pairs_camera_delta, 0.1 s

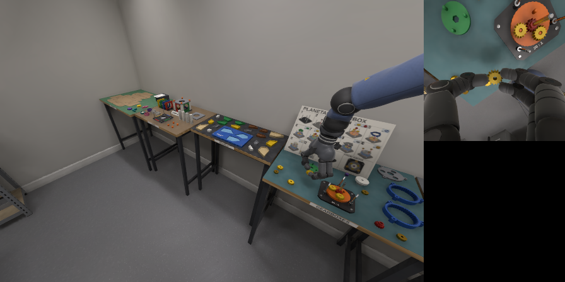R 465 148 714, 0 83 56, 13 55 -82, 20, tips 0 -23 159, 15 20 160, -15 20 160. Base. Camera 614, 0 -83 -56

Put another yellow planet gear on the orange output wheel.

position x=+23 y=-13 z=-20 rotation rx=-0.1 ry=-3.4 rz=-2.2 grip=-15 thumb thumb_x=+0 thumb_y=+2 thumb_z=-2 index index_x=+0 index_y=-3 index_z=-1 middle middle_x=+0 middle_y=-3 middle_z=-1 | base forward=+0 left=+0 turn_left=+0.0
